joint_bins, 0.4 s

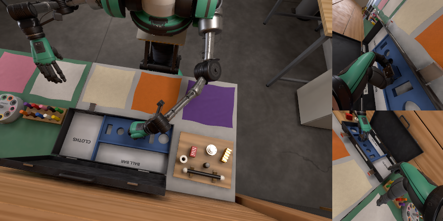R joints 5 72 33 119 88 -87 -2, 424 -370 1059, 0 0 -100, 91 42 0, 96, tips 15 -12 123, 21 106 124, 4 106 125, -13 107 122, -28 104 102. L joints 71 13 -53 59 78 -73 -60, 610 -7 872, 13 1 -99, 0 100 1, 34, tips 15 -22 124, 23 -70 125, 5 -70 125, -10 -43 56, -22 -41 51. Torso joints 233. Base. Camera 774 134 1687, -35 -4 -94, -16 99 1

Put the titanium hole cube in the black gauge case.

128 128 128 128 128 128 128 255 128 128 128 128 128 128 128 128 128 128 128 128 128 128 128 126 127 128 126 127 130 125 50 128 128 128 128 128 128 128 128 128 128 128 128 128 128 128 128 128 128 128
